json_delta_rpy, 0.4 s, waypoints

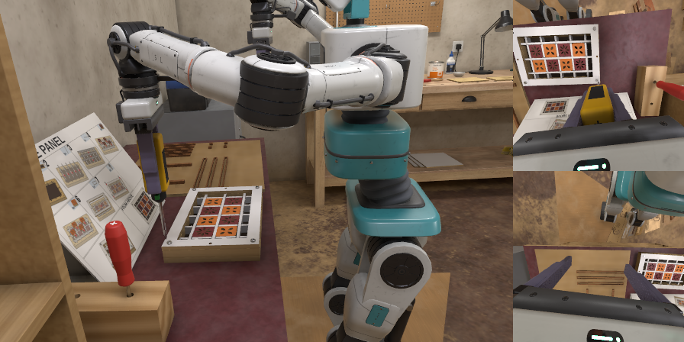R 310 -208 282, 0 0 -100, 0 100 0, 128. L 475 328 180, -1 -1 -100, -19 98 0, 42. Base. Camera 189 989 450, 13 -93 -35, -99 -12 -5

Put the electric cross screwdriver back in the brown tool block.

{"right": {"position": {"x": -0.3, "y": -0.1, "z": -0.4}}, "left": {"position": {"x": 2.0, "y": 5.5, "z": 6.9}, "rotation": {"roll": 0.1, "pitch": 0.0, "yaw": 0.0}, "grip": 0.25}}
